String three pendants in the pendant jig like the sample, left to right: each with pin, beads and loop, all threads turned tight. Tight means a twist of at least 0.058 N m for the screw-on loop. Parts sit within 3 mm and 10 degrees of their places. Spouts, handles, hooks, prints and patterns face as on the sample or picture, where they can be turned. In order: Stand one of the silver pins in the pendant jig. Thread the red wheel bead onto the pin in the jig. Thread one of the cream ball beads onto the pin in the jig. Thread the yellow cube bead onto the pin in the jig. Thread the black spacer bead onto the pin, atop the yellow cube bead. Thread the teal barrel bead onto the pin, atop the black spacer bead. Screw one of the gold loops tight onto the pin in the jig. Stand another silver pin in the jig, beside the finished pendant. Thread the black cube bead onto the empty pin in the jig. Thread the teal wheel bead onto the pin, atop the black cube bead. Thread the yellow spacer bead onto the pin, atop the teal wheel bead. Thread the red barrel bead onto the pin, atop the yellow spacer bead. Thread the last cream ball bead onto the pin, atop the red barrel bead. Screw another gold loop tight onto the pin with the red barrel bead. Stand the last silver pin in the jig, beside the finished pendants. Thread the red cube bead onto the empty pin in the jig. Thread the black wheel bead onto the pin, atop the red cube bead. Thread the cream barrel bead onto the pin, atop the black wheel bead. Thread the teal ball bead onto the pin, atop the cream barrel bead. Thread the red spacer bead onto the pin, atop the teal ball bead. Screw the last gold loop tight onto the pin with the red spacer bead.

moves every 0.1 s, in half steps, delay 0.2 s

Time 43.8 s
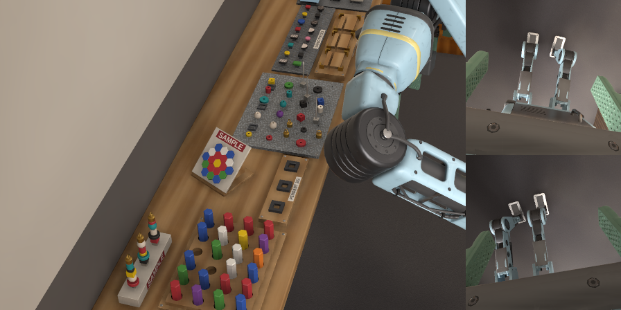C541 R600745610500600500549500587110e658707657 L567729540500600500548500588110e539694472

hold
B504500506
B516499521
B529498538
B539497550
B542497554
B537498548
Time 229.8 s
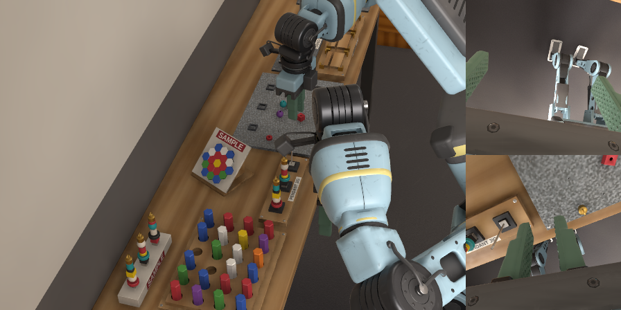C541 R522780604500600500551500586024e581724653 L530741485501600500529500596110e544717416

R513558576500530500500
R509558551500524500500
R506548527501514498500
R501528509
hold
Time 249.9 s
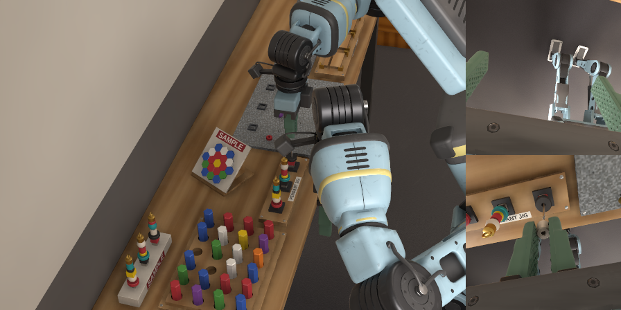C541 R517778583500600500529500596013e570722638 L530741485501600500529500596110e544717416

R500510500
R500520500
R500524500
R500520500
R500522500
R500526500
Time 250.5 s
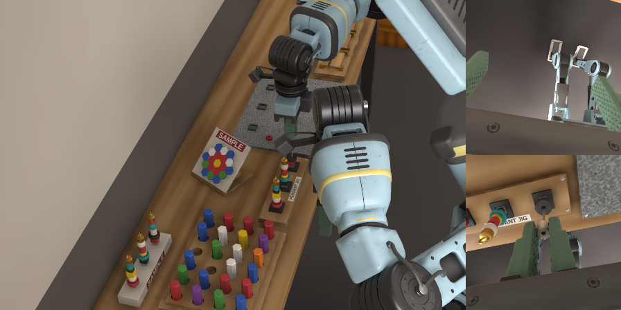C541 R517781583500600500529500596013e569724638 L530741485501600500529500596110e544717416

R500536500
R500546500
R500540500
R500524500
R500510500
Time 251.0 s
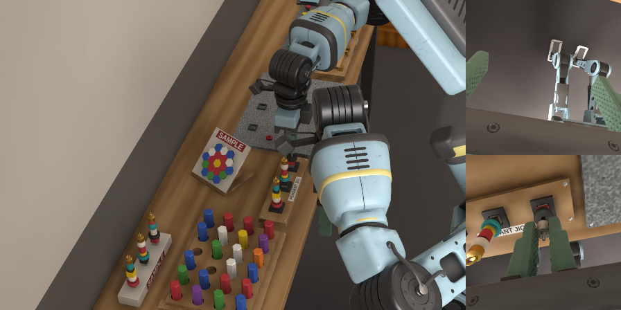C541 R518790583500600500529500596013e569728638 L530741485501600500529500596110e544717416

hold
hold
R500500500500500500510
R500500500500500500508
hold
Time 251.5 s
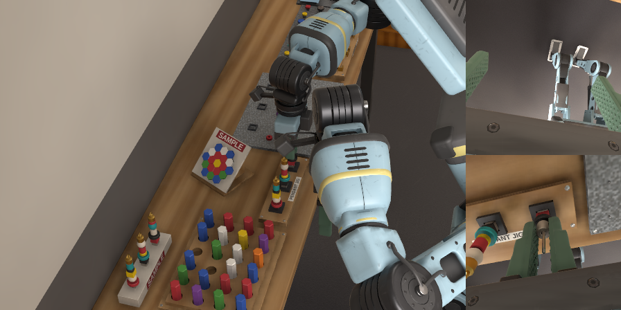C541 R518793583500600500529500596013e568730639 L530741485501600500529500596110e544717416

hold
R500498500
R500486500
R500472500e504480501
R500452500e504468499
R501440504500500500506
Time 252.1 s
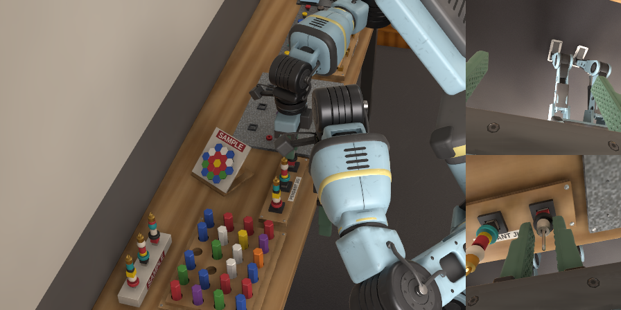C541 R517791583500600500529500596021e568730639 L530741485501600500529500596110e544717416

R500446519
R499466542
R496484570500502500500
R497498594
R498508604500504500500
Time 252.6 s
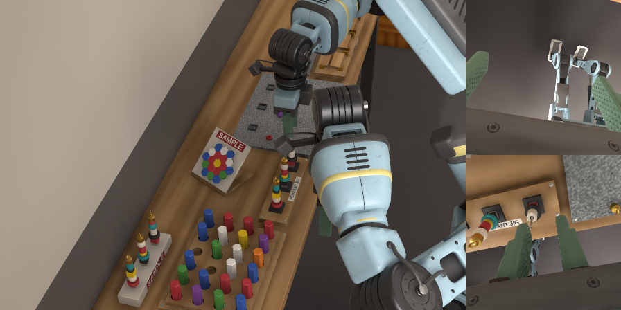C541 R517779589500600500529500596027e571723641 L530741485501600500529500596110e544717416

R496514604
R496520604500504500500e538510540
R496522602500504500500e535506534
R496526602
R498534598502504501500
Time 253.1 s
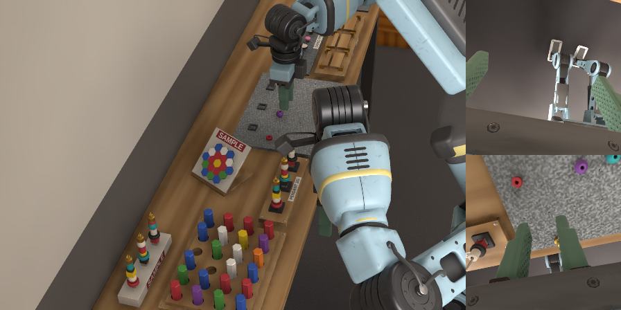C541 R517782617500600500533500594027e582726654 L530741485501600500529500596110e544717416

R498546585
R497552568500502500500
R497548541500502500500
R499534516
R501516504
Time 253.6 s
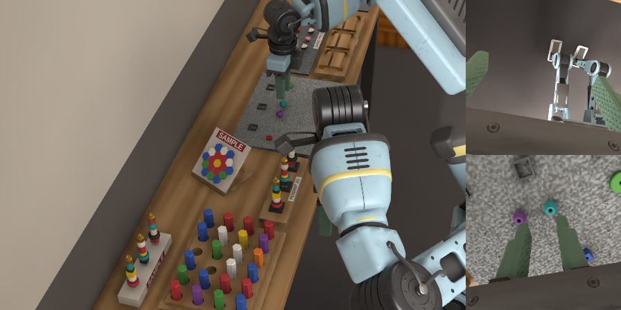C541 R516794640500600500535500594027e589732661 L530741485501600500529500596110e544717416

R500504500
hold
hold
R497514501
R495528503
R497530503
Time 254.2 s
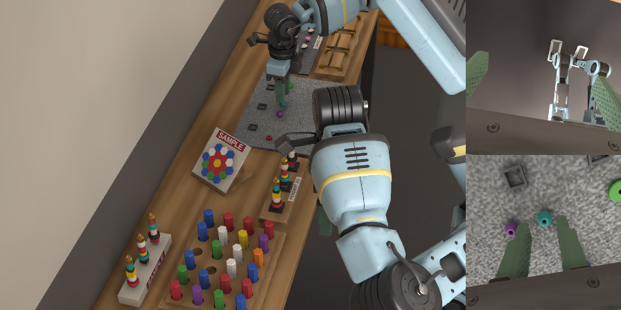C541 R516797641500600500535500594027e589734661 L530741485501600500529500596110e544717416

R499522502
R500512500
R500504500
hold
R500500500500500500485
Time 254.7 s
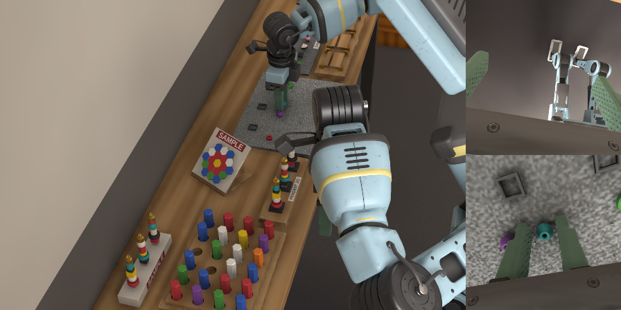C541 R515803642500600500535500594027e588737661 L530741485501600500529500596110e544717416

hold
hold
hold
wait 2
R500488500
R501472496
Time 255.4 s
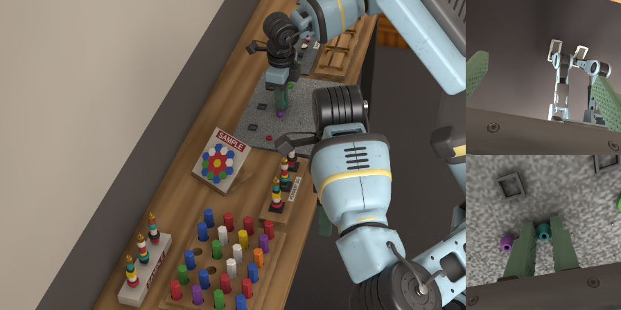C541 R515803642500600500535500594017e588737661 L530741485501600500529500596110e544717416

R500450479
R501436458
R502436435500498500500e487464487
R502444416500496500500e480464479
R503454406501496498500
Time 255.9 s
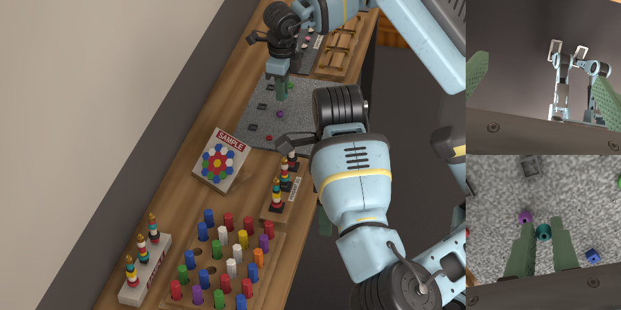C541 R515791635499600500535500594017e588733660 L530741485501600500529500596110e544717416

R502460404
R504470403498496499500
R502466402
R503470400500496500500
R502476402e464476450
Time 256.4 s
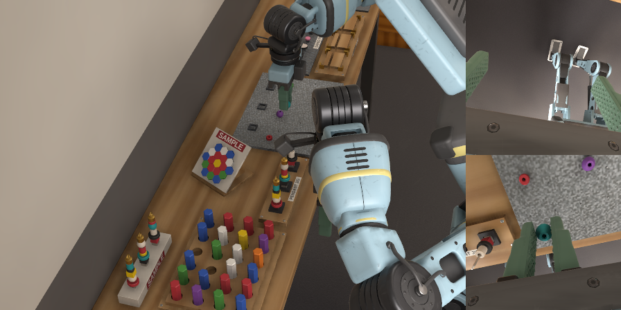C541 R516780609500600500532500595017e581725653 L530741485501600500529500596110e544717416

R505486407500496500500
R503496419
R501508446
R500516475
R501512492
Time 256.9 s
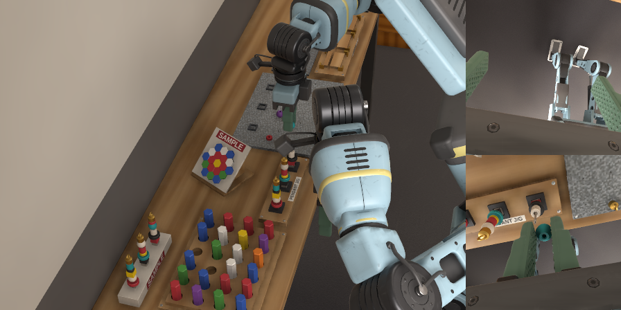C541 R517775585499600500529500596017e571721640 L530741485501600500529500596110e544717416

hold
hold
hold
R499514502
R500524500
R500524500
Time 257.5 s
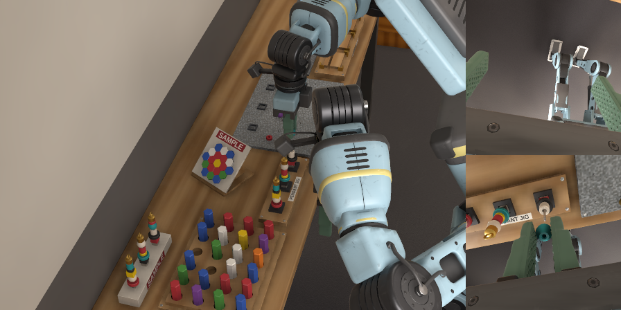C541 R517777583499600500529500596017e570722638 L530741485501600500529500596110e544717416

R500520500
R500526500
R500532500
R500530500
R500524500
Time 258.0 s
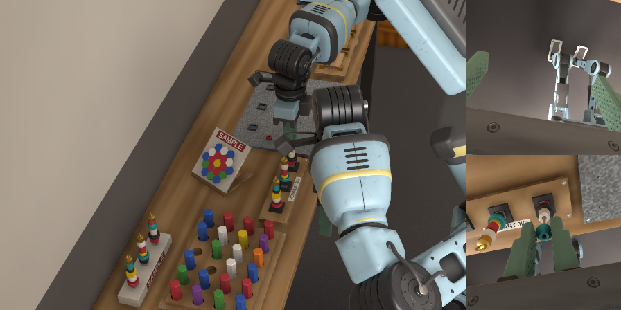C541 R517784583500600500529500596017e569725638 L530741485501600500529500596110e544717416

R500514500
hold
hold
R500500500500500500510
R500500500500500500508
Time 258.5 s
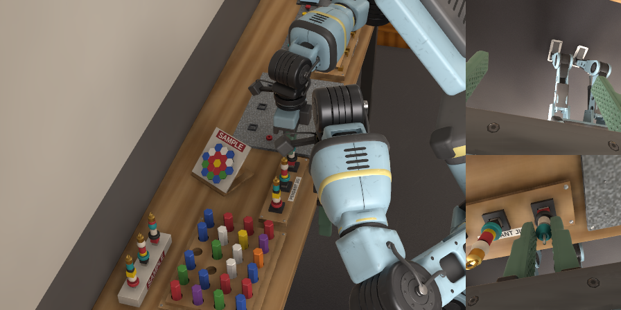C541 R517789583500600500529500596017e569728638 L530741485501600500529500596110e544717416

hold
hold
R500496500
R500484500
R499470502
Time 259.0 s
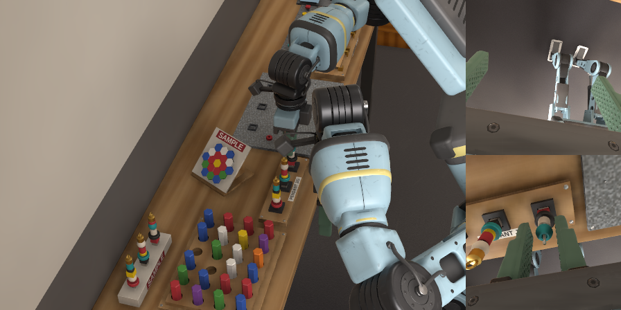C541 R517789583500600500529500596025e569728638 L530741485501600500529500596110e544717416

R498458506
R495454515e508470502
R483472541501506498500
R473498565500510500500
R467526584500512500500
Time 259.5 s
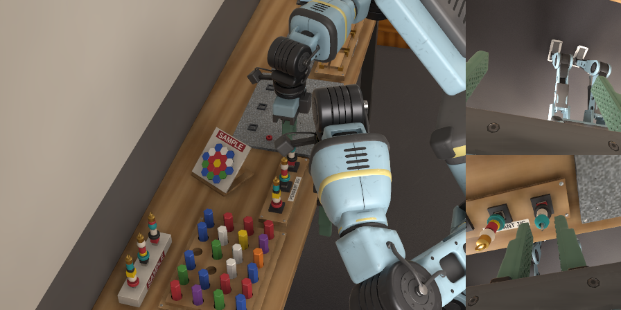C541 R516781584499600500529500596025e570723639 L530741485501600500529500596110e544717416

R465544588500510500500
R468558578500510500500
R474562561500510500500
R484554537500508500500
R493538515
